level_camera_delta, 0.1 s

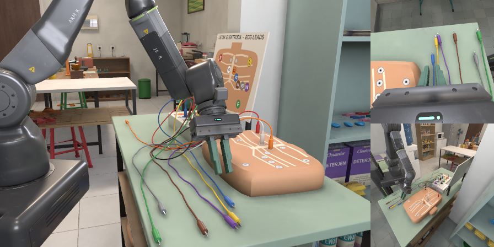R 85 278 640, 15 83 -54, -96 -1 -28, 14. Camera 342, 0 26 96, 100 0 0

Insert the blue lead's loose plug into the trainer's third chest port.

R500519495498499499500
